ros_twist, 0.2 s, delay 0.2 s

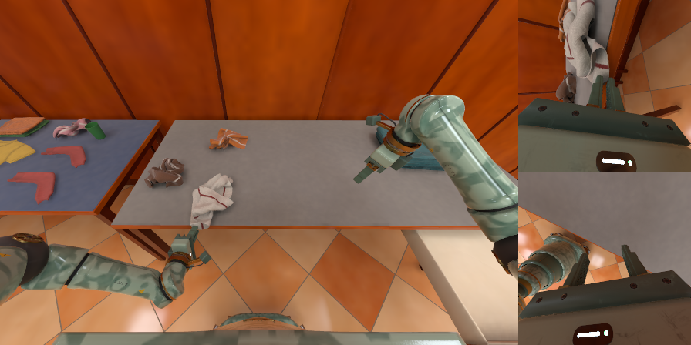R 484 -317 1004, 14 11 -98, 64 -77 0, 59. L 411 241 759, 91 -1 -41, -41 0 -91, 9. Base. Head 0 48. Camera 139 0 1389, 67 0 -74, 0 -100 0

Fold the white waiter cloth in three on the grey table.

right_twist: {linear: {x: 0.000, y: 0.000, z: 0.000}, angular: {x: 0.00, y: 0.00, z: 0.00}}
right_gripper: {position: 0.059}
left_twist: {linear: {x: 0.007, y: -0.002, z: 0.013}, angular: {x: 0.00, y: 0.00, z: 0.00}}
left_gripper: {position: 0.000}
cmd_vel: {linear: {x: 0.000, y: 0.000}, angular: {z: 0.00}}
head: {pan: 0.00, tilt: 0.00}
